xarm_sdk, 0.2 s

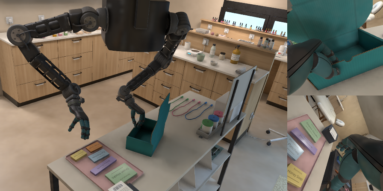R 277 -322 1023, 39 -26 -88, 81 56 20, 96, tips 15 -22 118, 21 111 122, 4 112 123, -13 112 119. L 114 37 930, 38 -6 -92, -60 -78 -19, 1, tips 16 -38 124, 23 -54 125, 3 -54 125, -13 -53 122. Base. Camera 1311 -389 1770, -84 31 -45, 30 95 11
right.set_servo_cartesian([277.4, -322.3, 1022.5, 167.3, 25.1, 119.1])
right.set_gripper_position(850)
right.move_thumb(14.8, -21.5, 118.0)
right.move_index(21.0, 110.6, 121.8)
right.move_middle(3.9, 111.5, 123.2)
right.move_ring(-12.6, 111.6, 119.0)
left.set_servo_cartesian([113.9, 37.4, 930.1, -168.5, -19.4, -41.2])
left.set_gripper_position(6)
left.move_thumb(15.6, -38.3, 124.3)
left.move_index(23.0, -54.4, 125.3)
left.move_middle(3.1, -53.6, 125.2)
left.move_ring(-12.8, -53.3, 122.0)
base.move(0.0, 0.0, 0.0)

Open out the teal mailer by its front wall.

right.set_servo_cartesian([277.4, -322.3, 1022.7, 167.3, 25.1, 119.1])
right.move_thumb(14.8, -18.5, 120.0)
right.move_index(21.0, 107.7, 122.7)
right.move_middle(3.9, 108.7, 124.0)
right.move_ring(-12.6, 108.6, 120.9)
left.set_servo_cartesian([114.0, 37.3, 928.9, -168.5, -19.4, -41.1])
left.set_gripper_position(117)
left.move_thumb(14.6, -30.3, 124.3)
left.move_index(23.0, -62.4, 125.3)
left.move_middle(3.1, -62.6, 125.2)
left.move_ring(-12.8, -61.3, 121.0)
base.move(-0.1, 0.2, 0.0)
